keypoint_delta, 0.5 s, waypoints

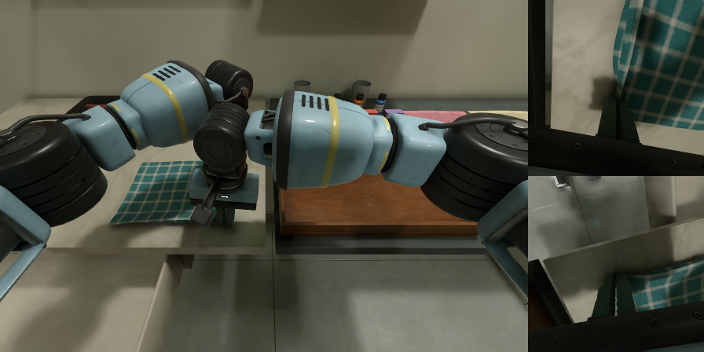R -78 389 261, -12 99 0, -99 -12 1, 5. L -83 388 433, -8 100 0, -100 -8 0, 3. Base. Head 0 45. Camera 1202, 0 71 71, 100 0 0

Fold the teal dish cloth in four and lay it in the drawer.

R496502501495500498504501498 L496504501503500498494500498 B500500500
